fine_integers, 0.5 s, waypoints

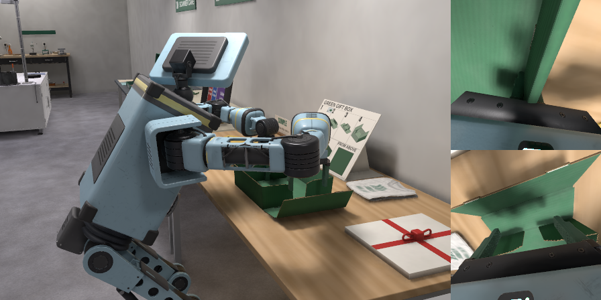R 499 -211 899, 1 0 -100, -100 7 -1, 110. L 495 121 816, 0 1 -100, -1 100 1, 9. Base. Camera -182 -1409 1404, 30 91 -27, 95 -32 -1
49916,-21123,89879,-21343,22925,-53,11000,49512,12094,81576,230,-31413,-209,896,0,0,0

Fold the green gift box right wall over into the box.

50057,-24792,91857,-17527,25948,108,11000,49361,12164,80674,215,-31377,-857,65,-4,10,3
